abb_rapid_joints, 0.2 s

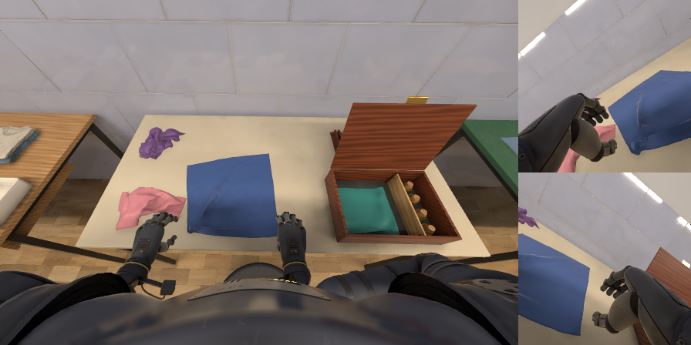R joints 17 35 -101 130 -57 -99 96, 284 -66 121, 50 7 -86, 87 -5 50, 40, tips 15 20 125, 21 75 125, 4 74 125, -13 75 121, -27 76 109. L joints -37 75 -44 135 -69 -62 122, 283 272 121, 49 -9 -87, -87 -3 -49, 40, tips 15 -19 124, 21 -74 125, 4 -74 126, -13 -75 122, -28 -76 109. Torso joints 810. Base. Head 0 57. Camera 120 0 707, 54 0 -84, 0 -100 0
T_ROB_R: MoveAbsJ [16.6,34.6,-101.3,130.1,-57.2,-99.0,95.6], vmax, fine, tool0;
T_ROB_R: g_MoveTo 39.6;
T_ROB_R: Set_thumb [15.0,19.8,124.6];
T_ROB_R: Set_index [21.1,74.6,125.4];
T_ROB_R: Set_middle [3.9,74.3,125.2];
T_ROB_R: Set_ring [-12.6,74.6,121.4];
T_ROB_R: Set_little [-27.3,76.4,109.1];
T_ROB_L: MoveAbsJ [-36.6,74.8,-43.8,134.7,-69.1,-61.8,121.7], vmax, fine, tool0;
T_ROB_L: g_MoveTo 40.0;
T_ROB_L: Set_thumb [14.9,-19.3,124.3];
T_ROB_L: Set_index [21.3,-74.3,125.1];
T_ROB_L: Set_middle [3.8,-74.3,125.6];
T_ROB_L: Set_ring [-12.9,-74.7,122.0];
T_ROB_L: Set_little [-27.9,-76.4,109.3];
Set_torso [809.7];
Set_base [0.0,0.0,0.0];
Set_head [0.0,57.2];

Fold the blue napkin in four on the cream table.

T_ROB_R: MoveAbsJ [17.9,34.5,-99.1,130.2,-52.9,-97.6,94.6], vmax, fine, tool0;
T_ROB_R: g_MoveTo 42.0;
T_ROB_R: Set_thumb [15.0,17.8,124.5];
T_ROB_R: Set_index [21.1,75.6,125.4];
T_ROB_R: Set_middle [3.9,76.3,125.2];
T_ROB_R: Set_ring [-12.6,76.5,121.3];
T_ROB_R: Set_little [-27.3,78.4,109.1];
T_ROB_L: MoveAbsJ [-34.6,74.1,-43.0,135.2,-63.9,-60.6,118.1], vmax, fine, tool0;
T_ROB_L: g_MoveTo 42.9;
T_ROB_L: Set_thumb [14.9,-17.3,124.3];
T_ROB_L: Set_index [21.3,-76.3,125.1];
T_ROB_L: Set_middle [3.8,-76.4,125.0];
T_ROB_L: Set_ring [-12.9,-76.8,122.0];
T_ROB_L: Set_little [-27.9,-78.5,109.3];
